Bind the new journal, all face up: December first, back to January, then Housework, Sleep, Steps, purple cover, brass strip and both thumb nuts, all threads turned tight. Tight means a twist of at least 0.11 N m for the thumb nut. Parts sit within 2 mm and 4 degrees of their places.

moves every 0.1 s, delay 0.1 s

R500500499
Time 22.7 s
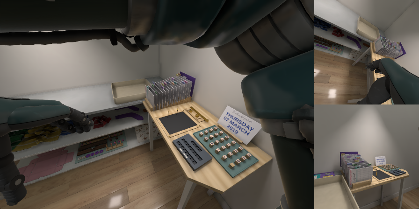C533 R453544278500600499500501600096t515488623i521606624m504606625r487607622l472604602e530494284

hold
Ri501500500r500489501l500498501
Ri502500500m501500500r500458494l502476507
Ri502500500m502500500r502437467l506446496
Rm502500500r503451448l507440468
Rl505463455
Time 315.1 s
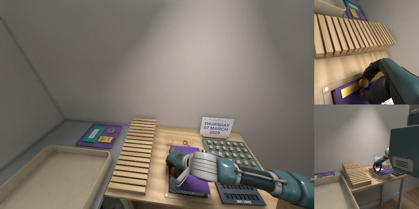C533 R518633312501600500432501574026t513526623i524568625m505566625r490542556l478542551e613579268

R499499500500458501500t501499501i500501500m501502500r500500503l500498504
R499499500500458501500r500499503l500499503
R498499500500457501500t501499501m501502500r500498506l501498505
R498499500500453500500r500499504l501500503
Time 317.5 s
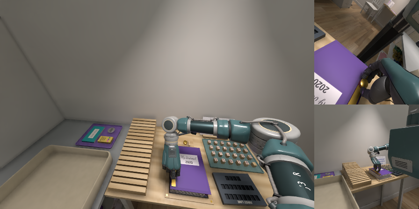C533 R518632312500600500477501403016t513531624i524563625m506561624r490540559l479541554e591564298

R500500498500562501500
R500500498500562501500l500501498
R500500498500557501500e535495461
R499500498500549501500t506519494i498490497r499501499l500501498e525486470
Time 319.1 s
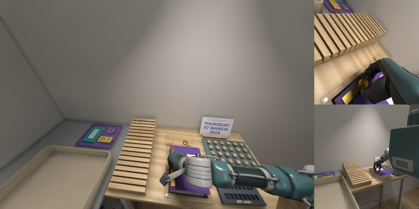C533 R518633312499600499492501600017t514530624i524563625m506562624r490543556l478542551e601590282

R498498499501497499500t500499500m500501500
R500499499500459499500t501499500i500502500m500501500
R502499498500444499500t501499500i500503500m500502500
R500498499500444500500t500497500i500504500m500504500
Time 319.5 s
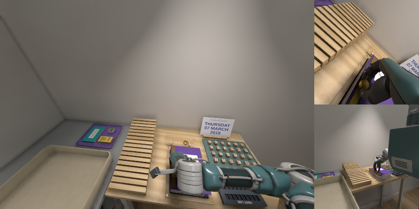C533 R519633312500600499479501598022t513528624i524565625m506564625r490543556l478542551e609584274

R498498500500449500500i500503500m500504499e522467478
R498499500501455501500m500502500
R499499500501458501500t501499500r500499502l500499501
R499499500500459501500i499501500m501501501r500498506l501498505
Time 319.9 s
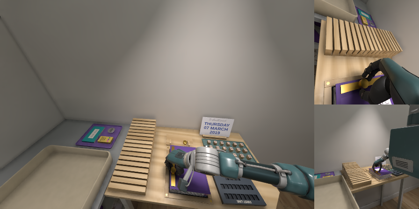C533 R518633312501600500421501561028t513525624i525568625m506568624r490543556l478542551e615574269

R499499501500460500500t501499500r500498504l500498504
R498499500500460500500r500498506l501499506
R498499499500457500500t501500500r500499505
R498499498500453500500t501500500r500499505l501499504
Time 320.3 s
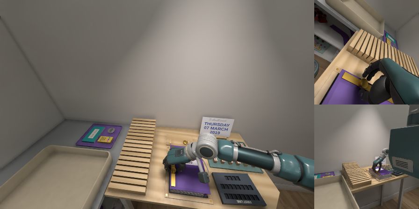C533 R518632312501600500400501506030t514524624i524569625m507569625r490540562l479540557e611573275

R498500498500448500500r500500502l500500502e476506532
R498500498500443500500r500500501l500500501
R498499499500439500500e462504541
R499499499500438499500
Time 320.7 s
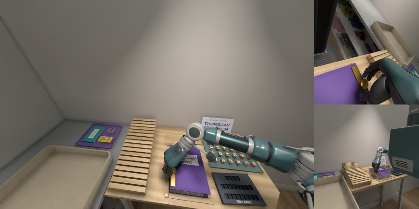C533 R518632312499600500432500426030t515524624i524569625m507569625r490540566l479539560e599575289

R499500499500438498500t500505500i500495500m500495500e459498536
R499501498500438498500
R499501498500438499500i500495500m500495500e459489529
R499501498500438499500t500499500i500495500m500495500e461477526
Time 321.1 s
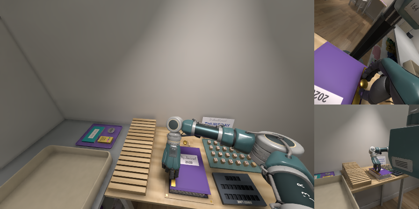C533 R518633312499600500515500401022t515528624i524565625m507564625r490540566l479539560e583573302

R500499499501465499500t500504499i500498499m500499499
R500499500501513499500t501513497i499495498m499496498r500500498l500500498e505494498
R501500500501548499500t502520494i498491497m499493497r500500497
R501500500500560500500t503520494i498490497m500493497r500500497l501500497e537504477
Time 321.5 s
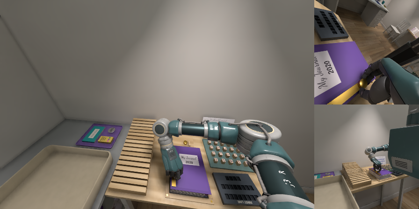C533 R519633312499600500525500403018t514530624i524564625m506562624r490540565l479539558e583569303

R500500499500562500500t504520494i499489497m500491497r500500497
R500500499500563500500r500500497l501501498e544500466
R501500498500563501500r500500497l500500498
R501500498500562501500t505520493r500500497l500500498
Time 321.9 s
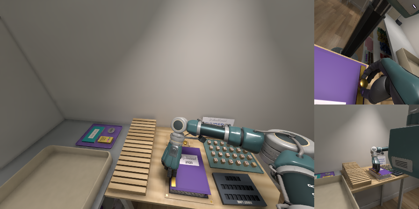C533 R518633312500600500440500420016t513531624i525563625m506561625r490540561l479540556e600570290

R500500498500559500500e536494460
R500500498500554500500t507519494m500491496r500501497l500501498
R500499498501549501500
R499499497501544501500
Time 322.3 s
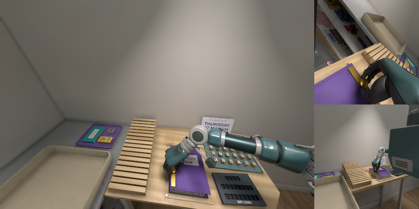C533 R519633313501600500400501497016t514531624i525563625m506561625r490541557l479540553e611567276

R499499497500540501500i497488496r499501499l500501498
R498500497500538501500e508509484
R498500496500539500500e505524485
R498500496501542500500r500502499e501534488
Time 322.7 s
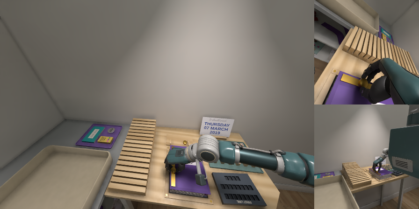C533 R519633313501600499414501551016t514531624i524563625m506561625r490542556l478541551e614571270

R497499497501544501500e494542493
R497499497501550501500e484546505
R497499498501558501500t505517495i498490497m500493497
R497499498501562500500t502507498i499496499m500497499
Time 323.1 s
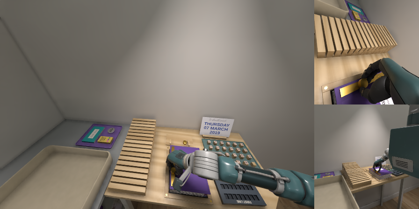C533 R519633312500600499459501591016t515531624i524563625m506561625r490543556l478541551e608589272

R497499499501559500500t499500500i500501500m500501500
R497498499501522500500t500499500i500501500m500501500
R498498499501475500500t501499500i500502500m500502500
R500498498500448500500t501499500i500503500e547460466
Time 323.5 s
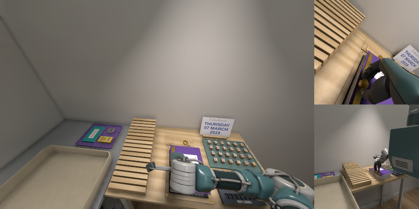C533 R519633312500600499508501600021t513528624i524564625m506563625r490543556l478541551e602596277

R500498498500441500500t501497500i500505500m500504500r500499501l500500501
R498499500500445500500m500506500r500498503l500500503e531460475
R498499500501451501500m500506500r500497504l500499503
R498498500500455501500m500503500r500499506l501498505
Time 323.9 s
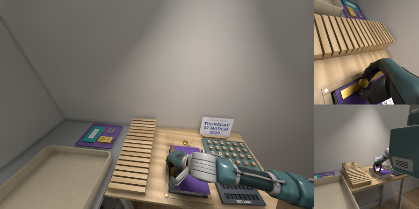C533 R518633312501600499434501575029t515525624i524569625m506568625r490541558l478541553e613581268

R499498500500457501500r500499504l500499503
R499499500500457501500m500499500l500500503
R499500500500457501500r500500502l500500502
R498499499500453500500r500500502
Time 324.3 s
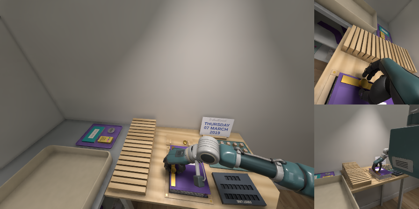C533 R518633313500600500401500515030t515525624i524569625m506570625r490540563l478540557e613577271

R498499499500449500500r500500502l501500501
R497499498500444500500r500500502l501500501
R498500498499440500500e467505540
R498500498499438499500l500499501
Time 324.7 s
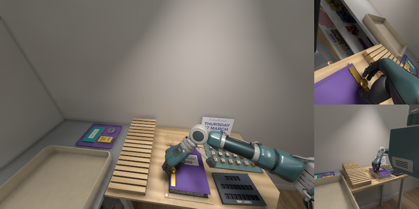C533 R518632312500600501414500449030t515525624i524569625m506569625r490540565l479540559e602580285

R498499498500438499500t500501500i500499500m500499500e460496540
R499500498500438499500t500505500i500495500m500495500
R500501499500438499500e460490532
R499501499501438499500t500505500i500495500m500495500e462471531
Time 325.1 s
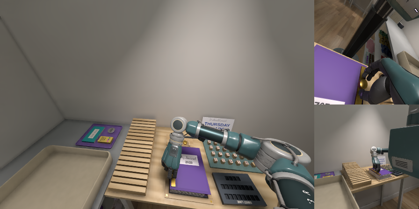C533 R518633312499600500486500401024t515527624i524567625m506566625r490540566l478539559e586578299

R498500499501439499500t500499500i500495500m500495500e461450530
R500499499501456498500t501506498i499497499m500498499e471455520
R501499499500480498500t501514496i498493498m500496498r500500497l501501498
Rt502521493i498489496m500493496
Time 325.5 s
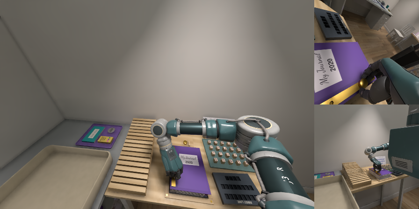C533 R519633312500600500555500417019t515530624i524565626m506562625r490540566l478539559e575563308

R500500499500500500500r500500497l501500497
R500499499500501500500t503521493i499489496m499491496r500500497l500500498
R500499499501518500500i498489497r500500497l500500498
R500500499501542500500m500492497r500500497l500500498e522505489
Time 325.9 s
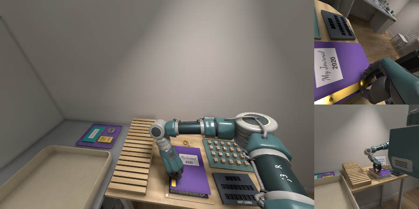C533 R518633312500600500554500416016t514531624i524563625m506561624r490540562l479540556e576563307

R501500499500558500500r500500497l501501498
R501500499500563501500e541505475
R501500499500563501500t506520493r500501498l500501498
R500499499500563500500e544500466
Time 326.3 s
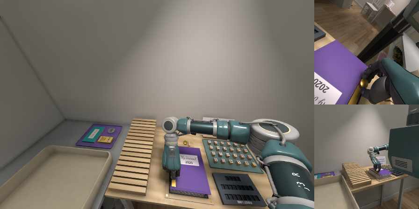C533 R518633312500600500477500403016t512531624i524563625m506561624r490540559l479540553e591565298

R500500499500563500500
R500500498500562501500r499501499l500501498
R500499498500557501500e534494462
R500499498500550501500e525489469
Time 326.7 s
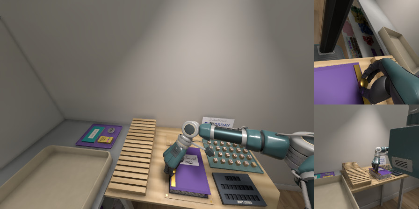C533 R518633312500600500410501456016t513531624i524563626m506561624r490541557l478541551e606564283

R500499498500545501500i498489496r500501499
R499499498500542501500e515490479
R499499497500539501500
R498499497500537501500
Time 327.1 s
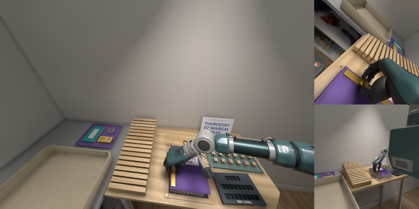C533 R519633313501600500403501524016t514532624i524564625m506561624r490542556l478542551e612560275

R498499497500537501500
R498499497501540501500
R497499497501543500500e501557488
R497499498501547501500e493572492
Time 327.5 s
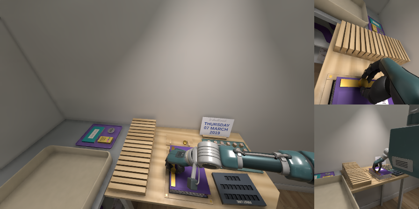C533 R519633312501600500425501566016t514531624i524564625m506561624r490542556l478542551e613568272

R498499498500558501500t507520494r500501500
R498498499501567501500t504511497i499494498m500496498
R497498499502565501500t500501500i500499500m500499500r500499500
R497498499502540501500t499499500i500501500m500501500r500499500
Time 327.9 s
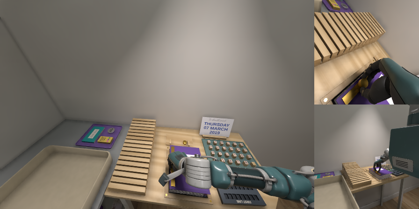C533 R518633312500600499493501600017t513531624i524564625m506561624r490543556l478542551e600591281

R498498499501494500500t500499500m500502500
R500498499500457500500t501499500i500502500
R501498499500444500500t501498499i500503500m500501499
R500498499501445501500t500497500i500504500m500503500e533464466
